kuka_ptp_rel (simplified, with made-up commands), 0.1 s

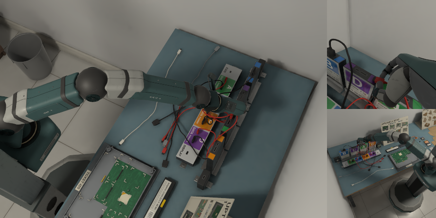R joints 57 61 63 13 38, 509 -638 155, 42 3 -91, 6 -100 0, 3, tips 18 33 106, 18 58 108, 6 45 63. Torso joints 683. Base. Camera -140 -760 1431, 37 26 -89, 45 -89 -7

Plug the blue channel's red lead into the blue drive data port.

PTP_REL {A1 -0.01, A2 0.07, A3 -0.04, A4 -0.03, A5 0.01}
GRIP(0.4)
